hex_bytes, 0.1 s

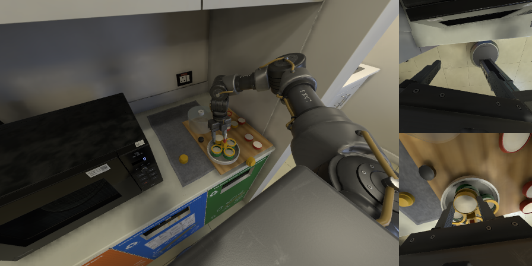R 106 579 527, 6 99 -11, 91 -1 42, 51. L -439 267 0, 0 100 0, 98 0 21, 110. Base. Head -32 46. Camera 1580, 0 72 70, 100 0 0

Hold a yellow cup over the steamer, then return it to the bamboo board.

800800800800800800909800800800800800800000800800800800800
